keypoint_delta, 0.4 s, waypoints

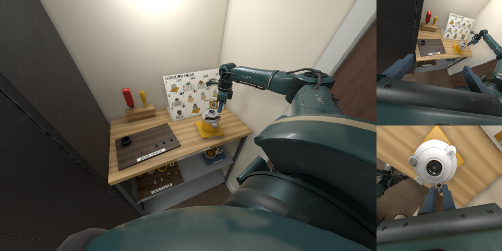R 179 405 585, 0 100 0, 31 0 95, 15. L -308 -14 12, 12 60 79, 98 -21 0, 110. Base. Head -38 42. Camera 573, 0 67 74, 100 0 0

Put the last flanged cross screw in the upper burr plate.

R500504499502501505498501495 L500500500 B500500500
